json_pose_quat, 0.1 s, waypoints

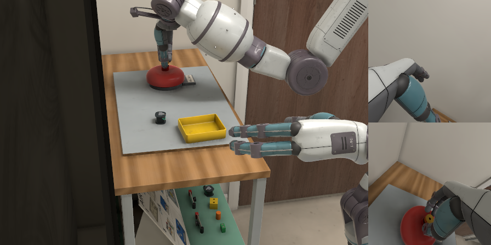R 615 -468 93, 0 2 -100, -31 -95 -2, 28, tips 21 33 153, 34 82 154, 9 82 154. L 626 240 243, 38 -86 -33, -92 -35 -16, 119, tips 21 13 152, 30 -130 154, 6 -130 154. Base. Camera 992 884 684, -27 -82 -51, -95 31 0
{"right": {"position": [0.615, -0.468, 0.093], "rotation": [0.009, -0.987, 0.158, 0.000], "gripper": 0.028, "thumb": [0.021, 0.033, 0.153], "index": [0.034, 0.082, 0.154], "middle": [0.009, 0.082, 0.154]}, "left": {"position": [0.626, 0.240, 0.243], "rotation": [0.273, 0.643, -0.502, 0.510], "gripper": 0.119, "thumb": [0.021, 0.013, 0.152], "index": [0.030, -0.130, 0.154], "middle": [0.006, -0.130, 0.154]}, "base": [0.000, 0.000, 0.000]}

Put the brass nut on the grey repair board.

{"right": {"position": [0.615, -0.467, 0.095], "rotation": [0.009, -0.988, 0.152, 0.003], "gripper": 0.019, "thumb": [0.021, 0.037, 0.153], "index": [0.034, 0.078, 0.154], "middle": [0.009, 0.077, 0.154]}, "left": {"position": [0.627, 0.240, 0.242]}, "base": [0.000, 0.000, -0.001]}
